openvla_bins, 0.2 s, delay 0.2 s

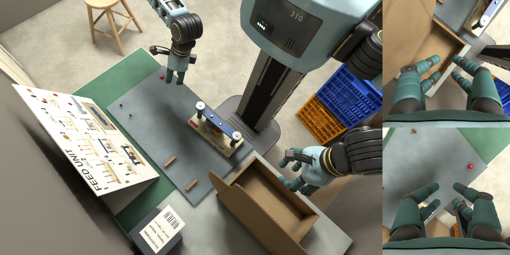R -61 -178 844, -22 39 90, 4 -91 41, 24, tips 19 -20 131, 19 20 131, -19 20 131, -19 -20 131. L 247 115 606, -25 33 91, 20 -90 38, 21, tips 19 18 131, 19 -19 131, -19 -18 131, -19 18 131. Base. Camera 847, 1 -40 -92

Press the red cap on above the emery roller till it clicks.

115 120 144 128 113 105 55 128 128 128 128 128 128 128 128 128 128 128 128 128 128 128 128 128 128 47 128 128 128 128 128 128 128 128 128 128 128 128 128 128 128
